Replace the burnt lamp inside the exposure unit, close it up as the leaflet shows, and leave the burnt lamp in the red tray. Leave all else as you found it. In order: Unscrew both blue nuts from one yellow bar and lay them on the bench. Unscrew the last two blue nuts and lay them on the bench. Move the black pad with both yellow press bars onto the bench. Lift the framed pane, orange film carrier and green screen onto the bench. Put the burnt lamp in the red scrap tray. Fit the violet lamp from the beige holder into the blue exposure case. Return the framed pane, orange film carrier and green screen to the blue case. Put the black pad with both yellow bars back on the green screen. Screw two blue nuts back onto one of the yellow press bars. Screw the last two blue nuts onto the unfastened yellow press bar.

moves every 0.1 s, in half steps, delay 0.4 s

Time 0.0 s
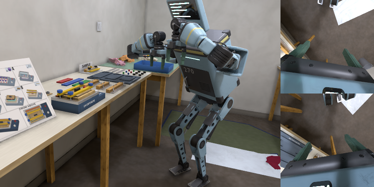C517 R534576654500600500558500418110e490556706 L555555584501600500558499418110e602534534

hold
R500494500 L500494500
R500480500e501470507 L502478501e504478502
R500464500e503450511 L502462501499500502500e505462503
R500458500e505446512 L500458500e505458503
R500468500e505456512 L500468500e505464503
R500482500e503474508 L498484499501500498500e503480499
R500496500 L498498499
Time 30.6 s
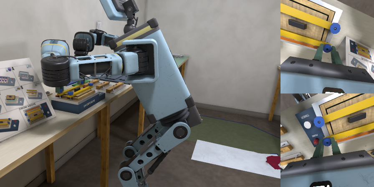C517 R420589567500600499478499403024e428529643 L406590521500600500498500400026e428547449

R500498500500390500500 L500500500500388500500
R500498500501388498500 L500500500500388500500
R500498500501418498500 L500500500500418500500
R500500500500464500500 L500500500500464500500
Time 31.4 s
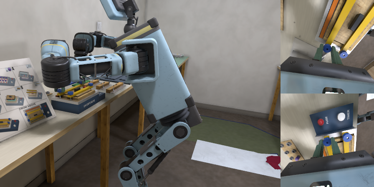C517 R420589567500600500597500474024e427533643 L406590521500600500600500494026e428547449

R500500500500610500500 L500498500500610500500
R500498500500610500500 L500500500500610500500
R500500500500612500500e501486498 L500502500500612500500e501496498
R500500500502612501500 L500500500499612502500
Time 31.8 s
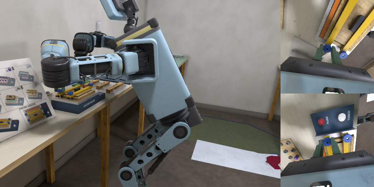C517 R420589567500600500582500443038e427531643 L405590521500600500592500461034e428547448

R500500500502610501500 L500498500499612502500
R500500500500610500500 L500500500500612500500
R500500500499612502500e502488501 L500500500500610500500e501496498
R500500500499612502500 L500500500500610500500
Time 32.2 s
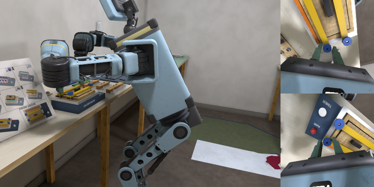C517 R420589567500600500521500402033e427529643 L405589521500600500541500409034e428546448

R502500501500612500500 L500500500499612502500
R500500500500612500500e502486496 L500500500499612502500
R500500500502612501500 L500500500498612499500
R500500500502610501500 L500500500498612499500e498494504
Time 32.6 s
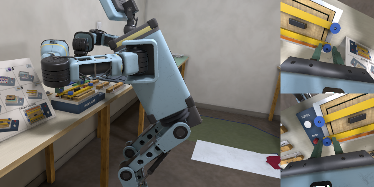C517 R420589567500600500441500420033e428527643 L405589521500600500458500409034e428546448

R500500500499610502500 L502500501499610502500
R500500500499612502500 L500500500499610502500
R500500500500612500500e503484495 L500500500500612500500
R500500500502610501500 L500500500500612500500e500496500
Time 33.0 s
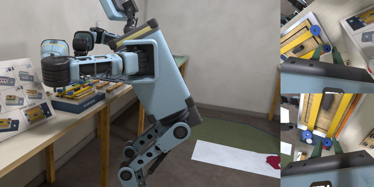C517 R420589567500600500400500503033e428524642 L405589521501600500401501483034e428546448

R500500500502610501500 L500500500499610502500
R500500500499612502500 L500500500499612502500
R499500502499612502500 L500500500500612500500e500498500
R499498502500612500500 L500500500500610500500
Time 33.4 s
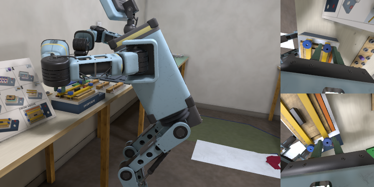C517 R420589567500600500429500570033e429521642 L406589521500600500416500554034e428546448

R500500500502612501500e504480493 L500500500500610500500
R500500500502612501500 L500500500499612502500
R500500500500604500487e505478494 L500500500499606502487
R500500500500534500500 L500500500500534500500
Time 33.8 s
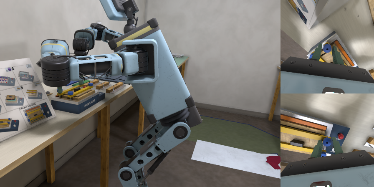C517 R420589567500600500506500600033e430518642 L406589521500600500485500599034e428546448

R500498500500446500500 L500500500501446498500e500494500
R500498500500400500500 L498500499500400500500
R502498501500388500492 L498500499500388500500
R502498501499388497500 L498500499500386500492
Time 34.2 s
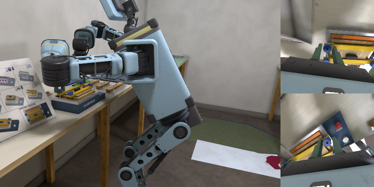C517 R420589567500600500573500569026e430514640 L406589521500600500557500582026e428546448

R502498501501388498500e498514504 L498500499500388500500e501498498
R502498501501388498500 L498500499502388501500
R502498501499388497500 L498500499500388500500
R502498501501388498500e498510504 L498500499500388500500
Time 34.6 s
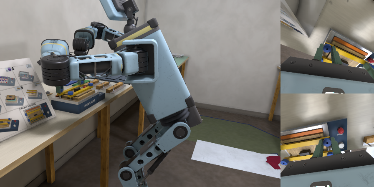C517 R420589567500600500508500600026e429519641 L406589521500600500487500599026e428546448

R502498501501388498500 L498500499502388501500
R502498501499388497500 L498500499502388501500e502496496
R501498503501390498500 L498500499500388500500
R501498503501390498500 L498500499500388500500
